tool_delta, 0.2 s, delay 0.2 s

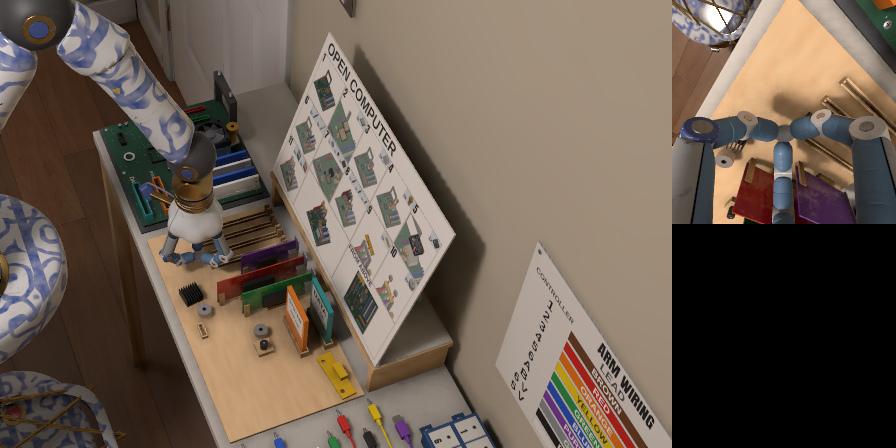R -134 1478 1083, 0 100 1, 84 -1 54, 14, tips 0 -14 132, 14 7 133, -14 7 133. Base. Camera 1516, 5 78 62, 100 -6 0

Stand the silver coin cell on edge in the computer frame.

R558502491498512492486t500502498i493497497m507498496 B500500500
